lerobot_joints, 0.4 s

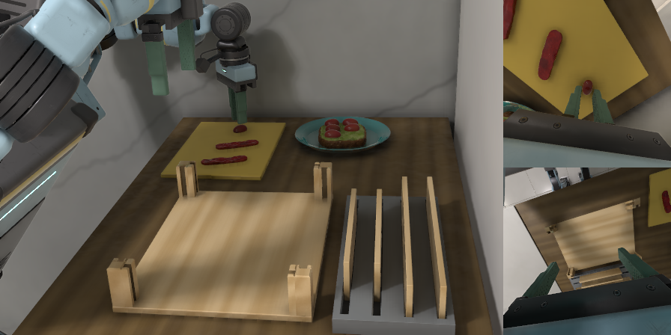R joints 167 -1 -76 65 -57 115 -102, 430 45 293, 0 0 -100, 0 100 0, 110. L joints 67 112 -28 105 110 -87 42, 376 569 45, 1 0 -100, -60 80 -1, 21. Torso joints 226. Base. Camera 765 -873 557, -23 89 -39, 97 22 -6
{"right_j1.pos": 166.6, "right_j2.pos": -1.2, "right_j3.pos": -76.1, "right_j4.pos": 64.8, "right_j5.pos": -57.1, "right_j6.pos": 115.1, "right_j7.pos": -101.6, "right_grip.pos": 100, "left_j1.pos": 66.9, "left_j2.pos": 112.2, "left_j3.pos": -27.6, "left_j4.pos": 105.4, "left_j5.pos": 109.7, "left_j6.pos": -87.3, "left_j7.pos": 41.7, "left_grip.pos": 19, "t1.pos": 225.5, "forward.pos": 0.0, "left.pos": 0.0, "turn_left.pos": 0.0}

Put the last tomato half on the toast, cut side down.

{"right_j1.pos": 166.6, "right_j2.pos": -1.2, "right_j3.pos": -76.0, "right_j4.pos": 64.8, "right_j5.pos": -57.1, "right_j6.pos": 115.1, "right_j7.pos": -101.6, "right_grip.pos": 100, "left_j1.pos": 66.5, "left_j2.pos": 111.4, "left_j3.pos": -29.3, "left_j4.pos": 105.9, "left_j5.pos": 108.6, "left_j6.pos": -85.7, "left_j7.pos": 42.0, "left_grip.pos": 26, "t1.pos": 225.5, "forward.pos": 0.0, "left.pos": 0.0, "turn_left.pos": 0.0}
